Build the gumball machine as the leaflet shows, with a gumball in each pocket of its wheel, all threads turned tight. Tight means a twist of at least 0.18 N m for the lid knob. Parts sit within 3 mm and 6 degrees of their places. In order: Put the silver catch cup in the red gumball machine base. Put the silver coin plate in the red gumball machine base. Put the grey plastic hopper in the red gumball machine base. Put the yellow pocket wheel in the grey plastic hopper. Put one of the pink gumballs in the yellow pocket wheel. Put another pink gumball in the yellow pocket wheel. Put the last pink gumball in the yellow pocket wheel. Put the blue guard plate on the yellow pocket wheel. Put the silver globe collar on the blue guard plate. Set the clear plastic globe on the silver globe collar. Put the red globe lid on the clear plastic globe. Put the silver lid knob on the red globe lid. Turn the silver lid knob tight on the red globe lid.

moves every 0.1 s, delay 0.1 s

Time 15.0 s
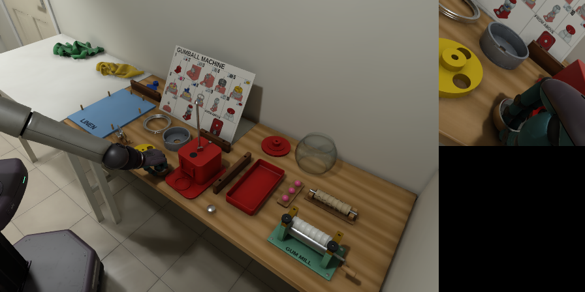C542 R443702439509599511561486578003t515537625i524554626m506554625r490540566l478539559e356599395

R499494500i499494497r500500497l501501497
R499489500i499494498r500500497
R500486499l501501498
R500486499r500500497l500500498
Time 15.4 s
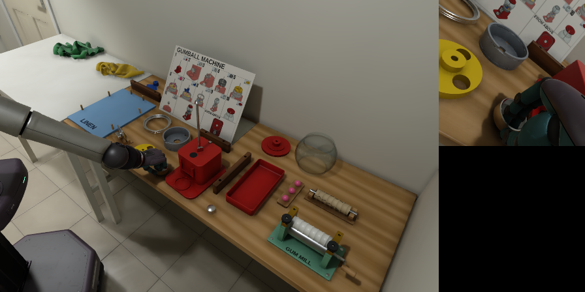C542 R442700439509599511561486578001t515538624i524554625m507554625r490540562l479540556e356599396

R500490499
Rr500501497l500500498
hold
hold
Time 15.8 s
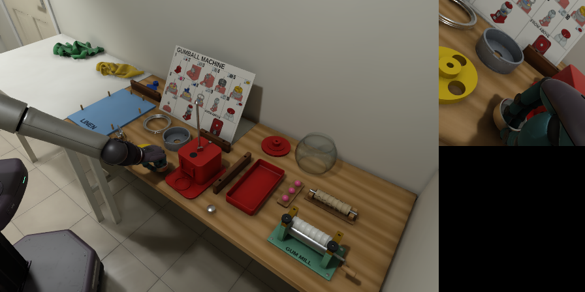C542 R443697439509599511561486578001t515538624i524554625m507554625r490541559l479540553e354597397

R501490491r500501498l500501498
R505482481
R510482472501505500500e495497499
R514489468501510500500t502513496r499501499l500501499
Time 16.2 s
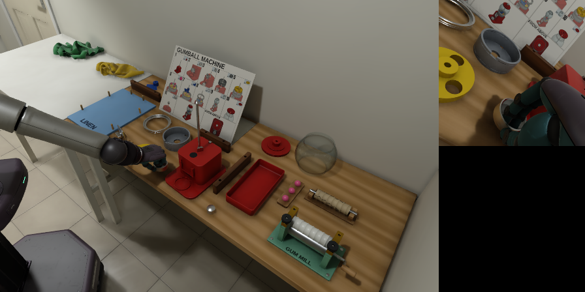C542 R444693436509599511562486578001t515538624i524554625m507554625r490542557l478541551e352596396

R516496471501516499500
R516500476501520499500
R517502481501522499500
R519504485501523499500
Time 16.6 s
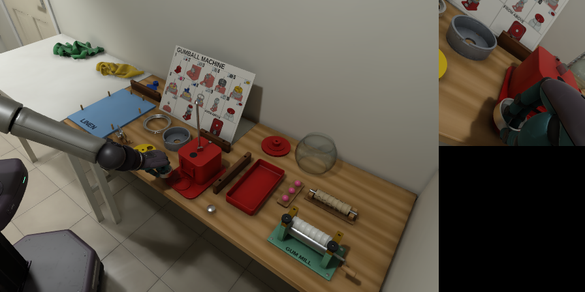C542 R450692426511599510575485564001t516538624i524554625m507554625r490542556l478542551e352596396

R521505489501522498500
R522506493501520498500
R520506495501515498500
R516505497500511499500
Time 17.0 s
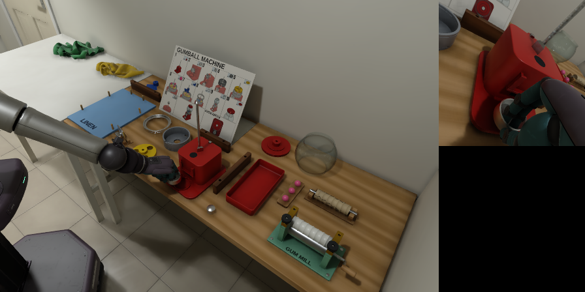C542 R458694422515598508589483542001t516538624i524554625m507554625r490542556l478542551e355598400

R510503498
hold
hold
hold
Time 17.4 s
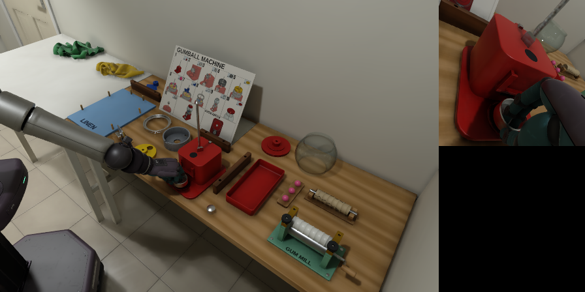C542 R461695422516598507592482536001t516538624i524554625m507554625r490542556l478542551e356599401

hold
R501502501501500500500
R502504503
R502505503501500501500
R501505502
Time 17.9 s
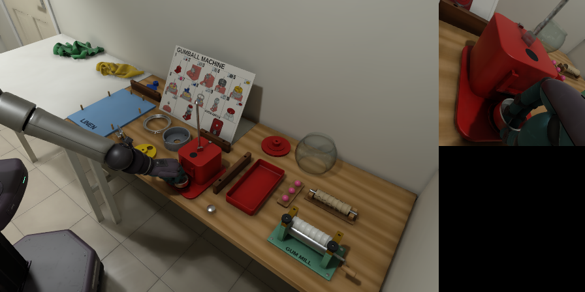C542 R462696422516598508592482536001t516538624i524554625m507554625r490542556l478542551e357599401

R500505500
R499505499
R499503499
hold
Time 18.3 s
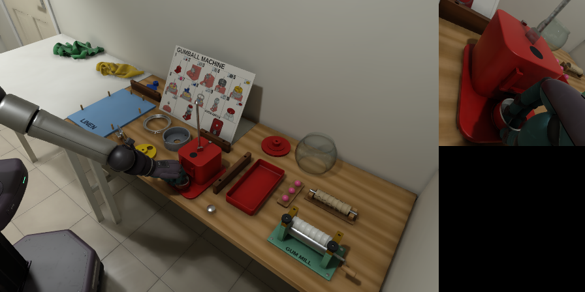C542 R462698423515599508592483536001t516538624i524554625m507554625r490542556l478542551e358600401

hold
hold
Rt501509497i499495498m499495498
Rt500503499i500498499m500498499
Rt500499500i500501500m500501500
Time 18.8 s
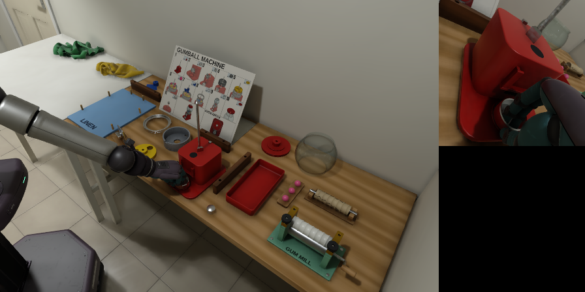C542 R462698423515598508592483536001t516538624i524554625m507554625r490542556l478542551e359600401

Rt500497500i500503500m500503500
Rt500496500i500504500m500504500
hold
hold
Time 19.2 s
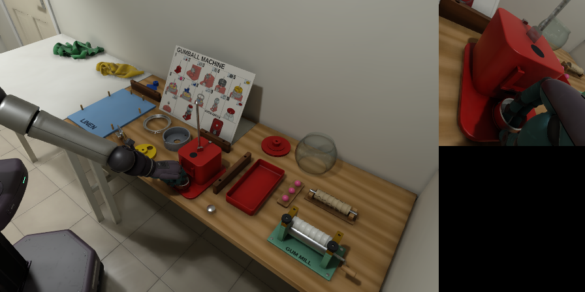C542 R462699423515599508592483536009t515534624i524558625m507558625r490542556l478542551e359601401

Rt501500500
R499498500
R499489499
R497478497t499500500i500501500m500501500r500499502l500499501
R493472492m500502500r500500504l500499503
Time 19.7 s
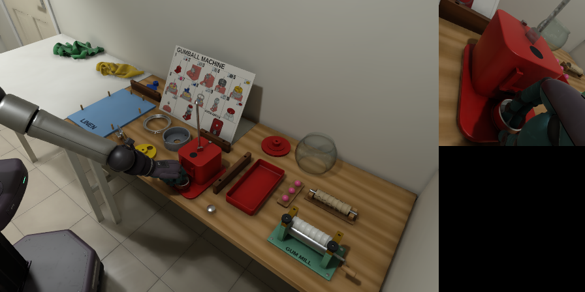C542 R462697423515599508592483536010t516534624i524559625m507558625r490542556l478542551e358600401

R488471489i500501500r500499503l501498506
R482472491500499500500m499501500r500499506l500499504
R476472498500498501500t500495500i500505500m499504500l500500502
R468474516499496502500r500499505l500500502
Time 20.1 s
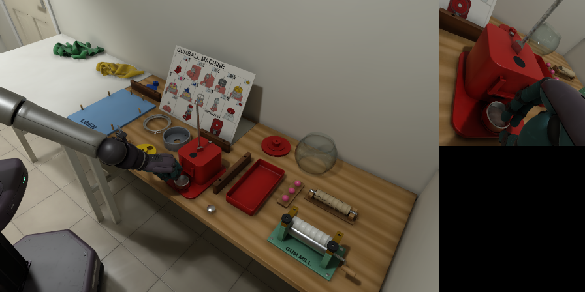C542 R458687420515598508592483536011t515534624i524560625m506560625r490541562l478540556e352595402

R463478534498495503500r500500502
R460481547498494503500r500500502
R459484552498494503500l501500502
R458485552498494503500
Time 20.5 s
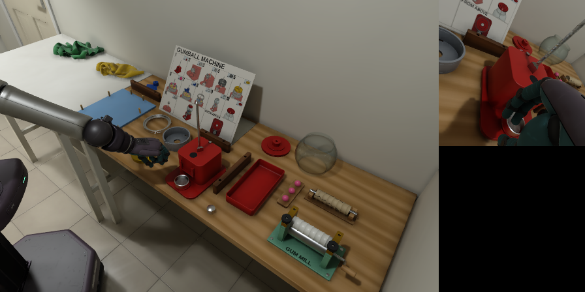C542 R445679432512599507590486542020t515529624i524564625m506564625r490540565l478540557e340589407

R458487553498494503500
R458489553499494503500
R458491554499494503500l500499501
R458493553499494502500
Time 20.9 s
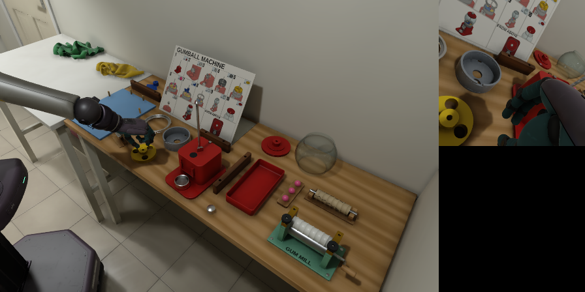C542 R430675450508599506587490549020t515529624i524564625m506564625r490540566l479540559e329585413

R457495553498494502500
R457499553498495502500
R457502552498495503500
R457506549498495502500
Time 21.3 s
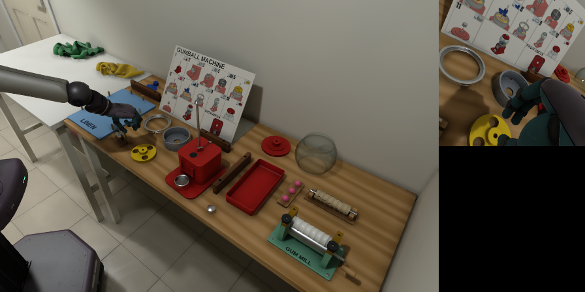C542 R415674469505600504583493555020t515529624i524564625m506564625r490540566l478539560e321583416

R459508545499495502500
R466507537e490501513
R475506527
R485503515
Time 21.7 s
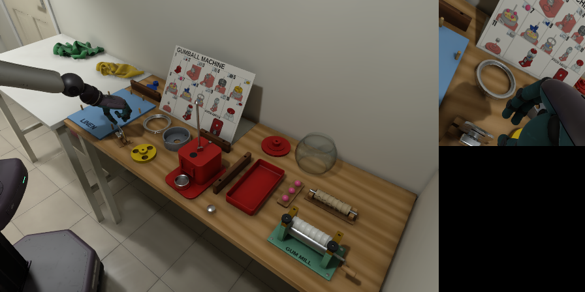C542 R402677485503600503581496559020t515529624i524564625m506564625r490540566l478539560e317583420

hold
R498500500
hold
hold
hold
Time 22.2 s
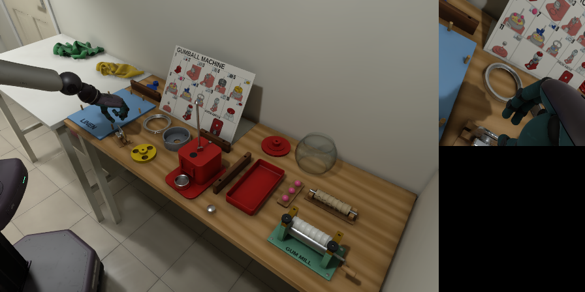C542 R399678487503600503581496559020t515529624i524564625m506564625r490540566l478539560e315584422

hold
R500499498
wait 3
R499509499
R499518499
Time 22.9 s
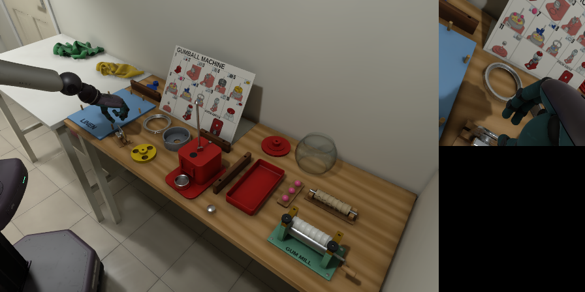C542 R400678487503600503581496559020t515529624i524564625m506564625r490540566l478539560e316584422

R499523499499499500500
R499521499
R499518498
R500515498
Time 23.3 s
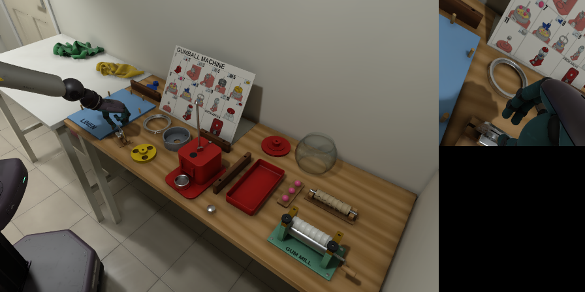C542 R399685487503600502580497560020t515529624i524564625m506564625r490540566l478539560e318585424

R499509499
hold
R499501499
Rt500504500i500495500m500496500
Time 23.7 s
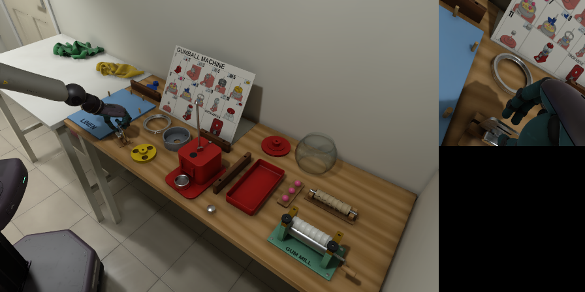C542 R399689487503600502580497560020t515529624i524564625m506564625r490540566l478539560e320585426

hold
Rt500504500i500495500m500496500
Rt500504500i500495500m500496500
Rt500504500i500495500m500496500
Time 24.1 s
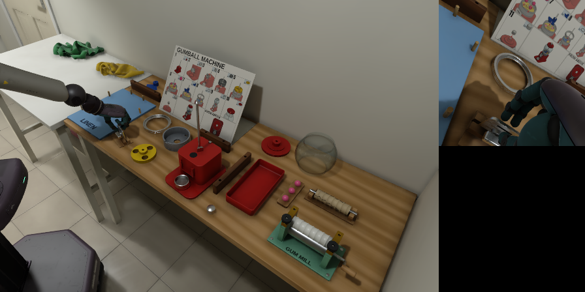C542 R400689487503600502580497560012t515533624i524559625m506560625r490540566l478539560e320585426

Rt500504500i500495500m500496500
Rt500504500i499494500m500496500
Rt500504500i499496500m500496500
Rt500504500i499500499m500496500
